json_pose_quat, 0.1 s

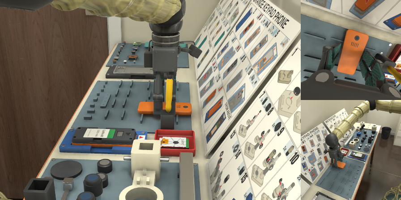R 700 21 26, 0 0 -100, -1 -100 0, 66. Base. Camera 726 -852 404, -7 92 -39, 100 7 0
{"arm": {"position": [0.700, 0.021, 0.026], "rotation": [0.002, 1.000, -0.003, 0.001], "gripper": 0.066}, "base": [0.000, 0.000, 0.000]}

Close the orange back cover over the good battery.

{"arm": {"position": [0.700, 0.020, 0.026], "gripper": 0.045}}
